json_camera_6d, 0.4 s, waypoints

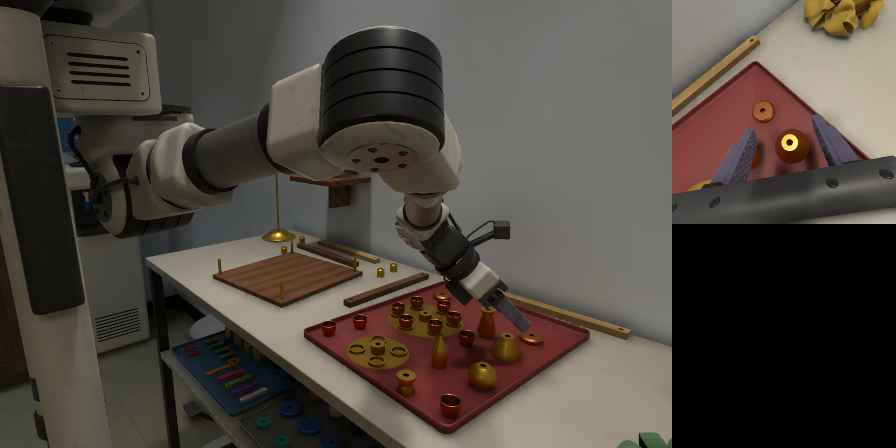R 293 150 709, 71 67 22, 9 22 -97, 65. Base. Camera 387, -1 -97 -22
{"arm": {"position": [0.293, 0.150, 0.709], "rotation": [0.696, -0.711, -0.099, 0.089, 0.223, -0.971], "gripper": 0.065}, "base": [0.000, 0.000, 0.000]}

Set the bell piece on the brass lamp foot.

{"arm": {"position": [0.292, 0.208, 0.722], "rotation": [0.697, -0.710, -0.100, 0.089, 0.223, -0.971], "gripper": 0.065}, "base": [0.000, 0.000, 0.000]}
